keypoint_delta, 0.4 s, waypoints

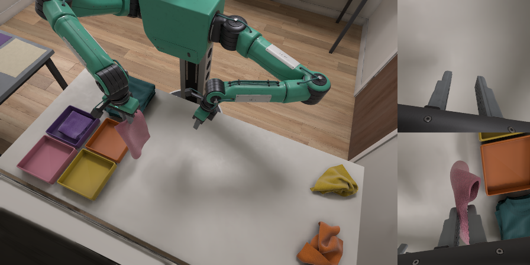R -230 738 478, 0 100 0, -91 0 40, 12. L 35 867 548, -25 97 -5, 52 18 84, 34. Base. Camera 1049, 3 86 50, 100 -4 0

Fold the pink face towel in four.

R500500499495501502503501499 L500500499499501501499501501 B508406501
